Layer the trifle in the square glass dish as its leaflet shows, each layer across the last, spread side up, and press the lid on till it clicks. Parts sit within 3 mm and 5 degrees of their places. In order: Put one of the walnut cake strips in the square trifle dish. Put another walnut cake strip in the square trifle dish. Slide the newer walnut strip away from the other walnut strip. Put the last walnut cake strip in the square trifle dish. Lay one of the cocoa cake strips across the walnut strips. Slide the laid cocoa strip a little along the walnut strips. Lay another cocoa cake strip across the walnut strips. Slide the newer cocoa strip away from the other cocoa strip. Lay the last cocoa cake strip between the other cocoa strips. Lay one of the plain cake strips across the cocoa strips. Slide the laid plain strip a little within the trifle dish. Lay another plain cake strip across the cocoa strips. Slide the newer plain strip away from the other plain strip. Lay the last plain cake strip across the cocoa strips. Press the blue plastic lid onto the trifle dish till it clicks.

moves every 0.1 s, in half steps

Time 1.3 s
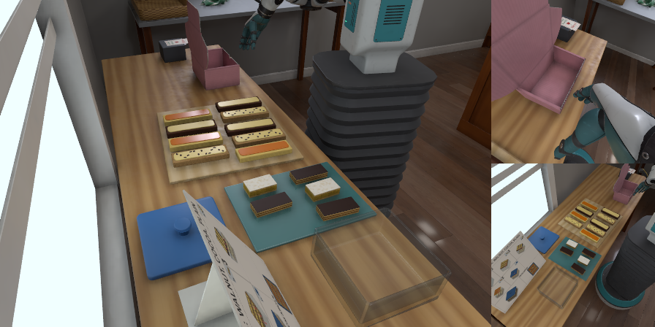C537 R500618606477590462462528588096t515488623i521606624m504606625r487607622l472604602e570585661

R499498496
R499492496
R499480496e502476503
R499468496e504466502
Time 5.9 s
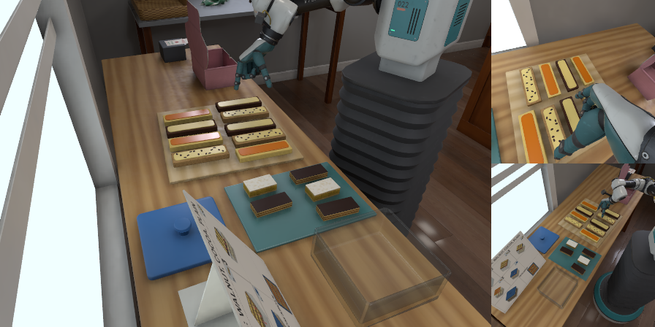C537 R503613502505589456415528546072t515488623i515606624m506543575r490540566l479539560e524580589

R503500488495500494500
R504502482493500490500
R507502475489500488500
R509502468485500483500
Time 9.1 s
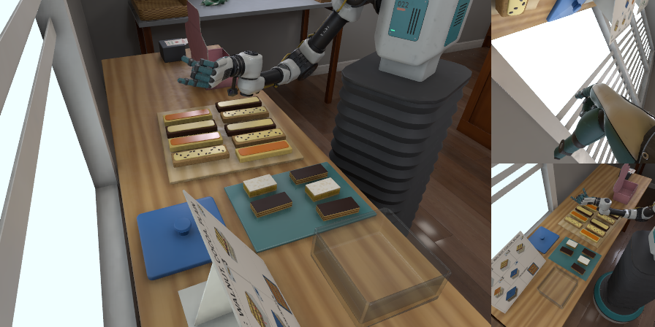C537 R455595488404474497501509400072t515488623i515606624m506543575r490540566l479539560e552623569

R482540577460548460500
R477532577475550466500
R470528571493548470500
R471530561506542468500
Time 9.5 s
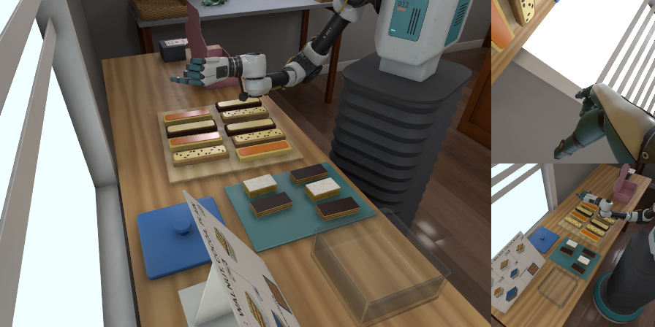C537 R450604505405501531469493405072t515488623i515606624m506543575r490540566l479539560e555625567

R478538548514536462500
R489546533517526455500
R498550507513510453500
R500546483504496458500
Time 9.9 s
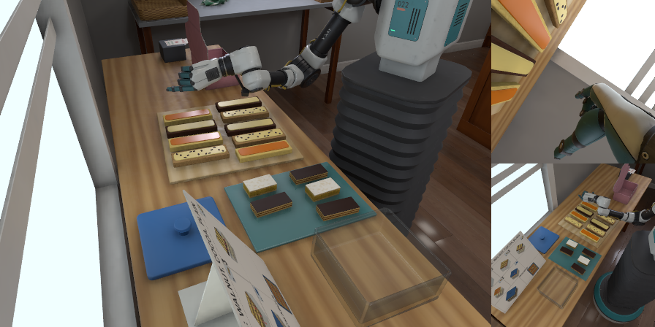C537 R447615513416523549453514413072t515488623i515606624m506543575r490540566l479539560e552626560

R503542463493488460500
R506534454488484464500
R509528448488482467500
R513524446487480469500
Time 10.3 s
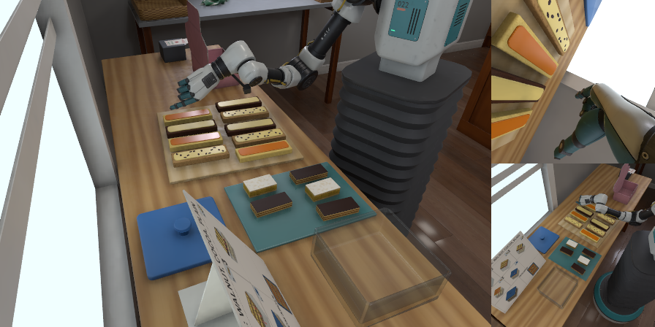C537 R448624504421547538467519408072t515488623i515606624m506543575r490540566l479539560e548625554

R519520444489478471500
R520514443488476474500
R525510442488474474500
R527506445489474475500
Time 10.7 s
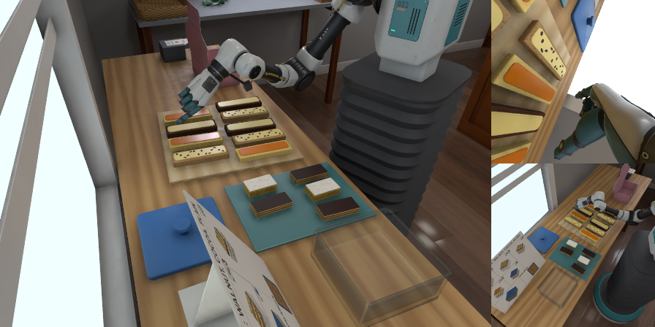C537 R452629492426564522486516402072t515488623i515606624m506543575r490540566l479539560e545624550

R528502447490476480500
R528498450490476483500
R527496453490478483500
R528492457491478484500
